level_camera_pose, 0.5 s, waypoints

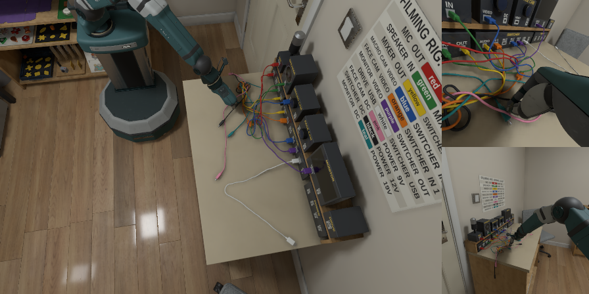R 94 970 608, 32 93 20, 52 0 -85, 0, tips 13 40 125, 17 48 125, 7 44 67. Base. Camera 996, 3 92 38, 100 -4 0
R524742402532593520552500415000t500500500i500500500m500500500 B500500500

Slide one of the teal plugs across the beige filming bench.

R523742404532593520553500415010t502489500i498516500m500500507
